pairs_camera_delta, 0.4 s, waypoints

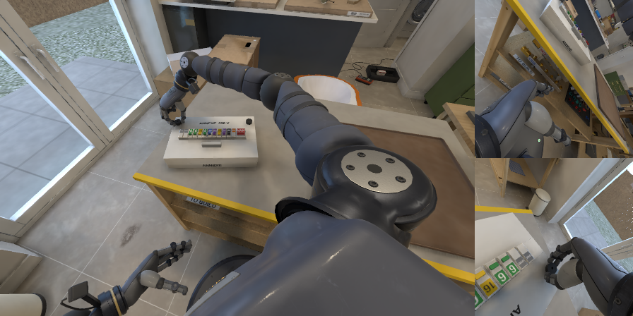R -239 -147 698, 1 61 80, -94 29 -20, 20, tips 16 28 125, 24 62 126, 6 63 126, -10 40 66, -22 39 60. L -134 273 448, 98 3 20, 16 46 -87, 96, tips 15 12 123, 21 -106 124, 4 -106 125, -13 -107 122, -28 -104 102. Base. Head -43 53. Camera 545, 0 -61 -80

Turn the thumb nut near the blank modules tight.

R: position x=-1 y=+0 z=+0 rotation rx=-0.5 ry=-10.7 rz=-13.7 grip=-17 thumb thumb_x=+0 thumb_y=+16 thumb_z=-5 index index_x=-1 index_y=-7 index_z=-2 middle middle_x=+0 middle_y=-6 middle_z=-2 ring ring_x=+0 ring_y=+0 ring_z=-3 little little_x=+1 little_y=+0 little_z=-2 | L: position x=+0 y=+0 z=+0 | base forward=+0 left=+0 turn_left=+0.0 | head pan=+0.1 tilt=+0.0
